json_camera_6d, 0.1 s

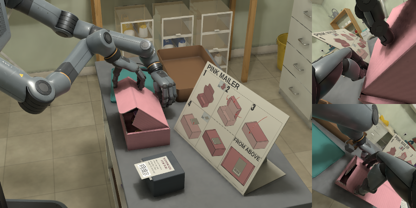R -111 -77 1676, -6 84 54, 98 -6 20, 76, tips 17 0 124, 28 92 125, 6 92 124, -17 93 121. L 32 0 1738, 8 97 23, -62 -13 78, 0, tips 16 -43 122, 24 -53 125, 6 -52 125, -13 -52 121. Base. Camera 1044, -1 -83 -56
{"right": {"position": [-0.111, -0.077, 1.676], "rotation": [-0.203, -0.538, 0.818, 0.978, -0.062, 0.202], "gripper": 0.076, "thumb": [0.017, 0.000, 0.124], "index": [0.028, 0.092, 0.125], "middle": [0.006, 0.092, 0.124], "ring": [-0.017, 0.093, 0.121]}, "left": {"position": [0.032, 0.000, 1.738], "rotation": [-0.782, 0.207, -0.588, -0.617, -0.132, 0.775], "gripper": 0.000, "thumb": [0.016, -0.043, 0.122], "index": [0.024, -0.053, 0.125], "middle": [0.006, -0.052, 0.125], "ring": [-0.013, -0.052, 0.121]}, "base": [0.000, 0.000, 0.000]}

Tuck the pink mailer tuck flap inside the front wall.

{"right": {"position": [-0.111, -0.069, 1.682], "rotation": [-0.202, -0.538, 0.819, 0.979, -0.136, 0.152], "gripper": 0.075, "thumb": [0.017, 0.001, 0.124], "index": [0.027, 0.092, 0.125], "middle": [0.006, 0.092, 0.124], "ring": [-0.016, 0.092, 0.121]}, "left": {"position": [0.032, 0.000, 1.738], "rotation": [-0.782, 0.207, -0.588, -0.618, -0.132, 0.775], "gripper": 0.000, "thumb": [0.016, -0.044, 0.122], "index": [0.024, -0.052, 0.125], "middle": [0.006, -0.052, 0.125], "ring": [-0.013, -0.052, 0.121]}, "base": [0.000, 0.000, 0.000]}
